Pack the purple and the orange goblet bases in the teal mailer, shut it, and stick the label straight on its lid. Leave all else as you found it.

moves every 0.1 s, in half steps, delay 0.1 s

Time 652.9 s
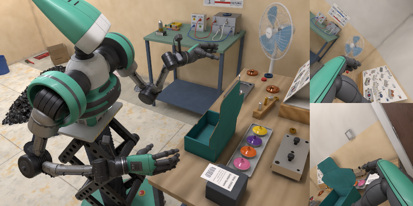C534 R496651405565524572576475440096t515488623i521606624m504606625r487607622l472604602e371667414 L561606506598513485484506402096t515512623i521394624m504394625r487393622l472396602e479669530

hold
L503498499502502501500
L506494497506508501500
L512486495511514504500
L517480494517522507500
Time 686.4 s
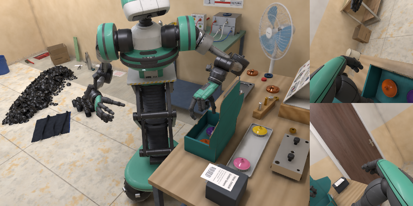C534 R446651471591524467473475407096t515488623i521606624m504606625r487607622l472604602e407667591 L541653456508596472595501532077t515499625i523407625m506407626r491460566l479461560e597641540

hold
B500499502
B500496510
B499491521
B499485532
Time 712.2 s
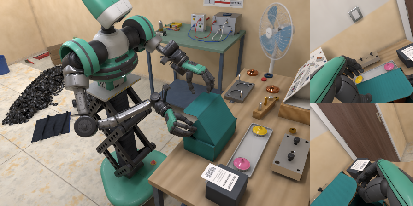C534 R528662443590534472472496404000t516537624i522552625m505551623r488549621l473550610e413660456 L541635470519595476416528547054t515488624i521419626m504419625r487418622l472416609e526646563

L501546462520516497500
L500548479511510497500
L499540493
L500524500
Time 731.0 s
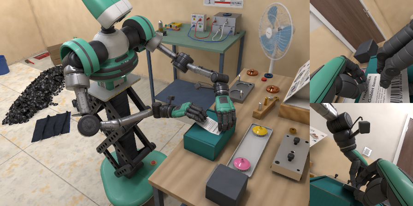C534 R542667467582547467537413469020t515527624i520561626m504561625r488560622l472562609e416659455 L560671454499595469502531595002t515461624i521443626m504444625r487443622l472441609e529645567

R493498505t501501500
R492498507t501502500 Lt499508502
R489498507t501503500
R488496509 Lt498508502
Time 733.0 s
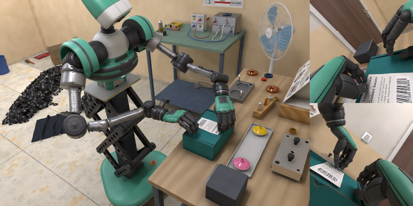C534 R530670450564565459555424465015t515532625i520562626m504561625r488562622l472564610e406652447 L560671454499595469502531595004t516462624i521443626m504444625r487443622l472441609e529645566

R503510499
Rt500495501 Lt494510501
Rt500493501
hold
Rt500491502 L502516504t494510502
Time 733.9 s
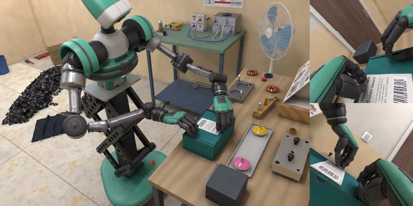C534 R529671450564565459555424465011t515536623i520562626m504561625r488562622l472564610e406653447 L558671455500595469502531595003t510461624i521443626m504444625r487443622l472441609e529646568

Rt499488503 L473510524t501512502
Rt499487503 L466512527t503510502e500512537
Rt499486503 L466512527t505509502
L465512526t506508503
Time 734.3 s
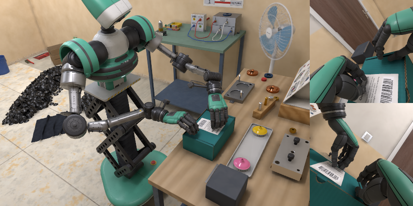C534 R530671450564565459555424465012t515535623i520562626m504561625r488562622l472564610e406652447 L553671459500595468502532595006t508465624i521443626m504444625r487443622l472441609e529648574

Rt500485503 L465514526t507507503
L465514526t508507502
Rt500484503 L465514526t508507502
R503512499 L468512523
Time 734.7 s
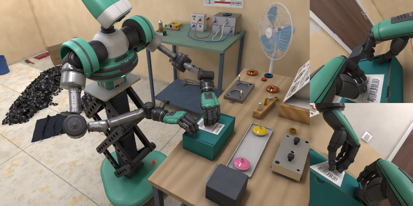C534 R530671450564565459555424465012t515535624i520562626m504561625r488562622l472564610e406652447 L546671464500595468502532595005t513464625i521443626m504444625r487443622l472441609e528650580

Rt499483503 L475512520t505507502
Rt499483502 L486512513
Lt503507501
Rt500482502 L499510502
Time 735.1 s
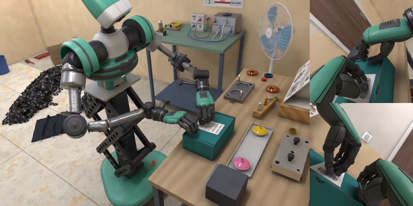C534 R530671450564565459555424465012t515535624i520562626m504561625r488562622l472564610e406652447 L542672467500595468502532595004t516463625i521443626m504444625r487443622l472441609e527652585

hold
Rt500481503 Lt502507502
R501502498t500474502i501506500m500506500r500506500l500506500 L501498503t501514502i500494500m500494500r500494500l500494500
R498482495t500466501i501511500m500512500r500512500l500510500 L503478506t501521501i500489500m500488500r500492499l500492500
R486456492t500459498i500516500m500516500l500513500 L504452518t501528500i500485500m500485500r500488500l500486500
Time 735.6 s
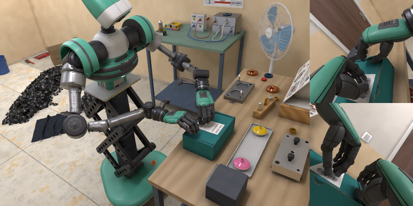C534 R530670450564565459555424465020t516530624i521565626m504564625r488565622l472567610e406652447 L541671468500595469502531595012t518468625i521441625m504441625r487440622l472438609e527652585

R465434489t499461496i500513500m500514500r500513500l500514500 L503426536t499521498i500483500m500484500r500486500l500485500
R444420489m500508500e454456467 L493416556t498508499i500486500m500487500l500485500
R427414491t499504500e439446465 L486416573t497499500r500489500
R420420491t500516503e432440470 L482424580502500501500t498496500
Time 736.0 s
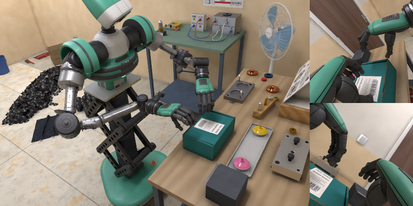C534 R522656448564566459555424465076t515489621i521580626m504580625r487580622l472583610e400647442 L541657476500595468502532595054t517491624i521421626m504422625r487425622l472420610e530648590

R422428492t500521503e430440477 L483430578
R437442494t501515501e441446483 L485442563
R455460495t500509500 L489460544
R474476497 L495478525
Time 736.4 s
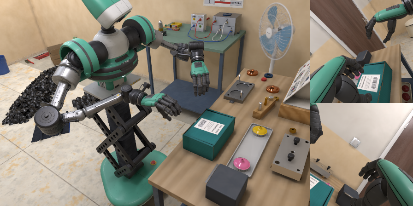C534 R508643447564565459556424465054t515511625i521580626m504580625r487580622l472583610e387635437 L538644490500595469502531595052t515487624i521420626m504420625r487419622l472418609e532643601

R489490499 L499492511
hold
hold
hold
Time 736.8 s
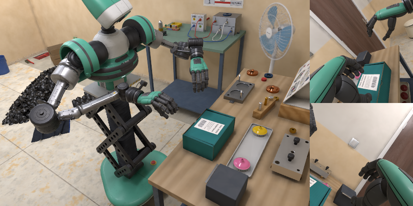C534 R505641446564566459556424465052t515513625i521580626m504580625r487580622l472583610e384632437 L538642492499595469502531595052t515487624i521420626m504420625r487419622l472418609e533642604

hold
hold
hold
hold
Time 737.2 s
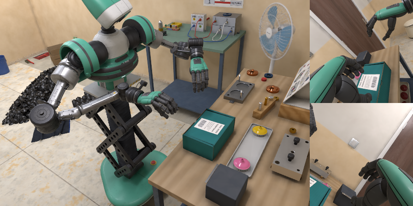C534 R505641446564565459555424465052t515513625i521580626m504580625r487580622l472583610e384632437 L538642492499595469502531595052t515487624i521420626m504420625r487419622l472418609e533642604

hold
hold
hold
hold
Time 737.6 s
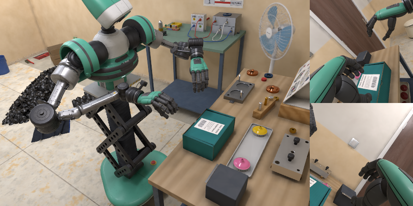C534 R505641446564565459555424465052t515513625i521580626m504580625r487580622l472583610e384632437 L538642492499595469502531595052t515487624i521420626m504420625r487419622l472418609e533642604

done
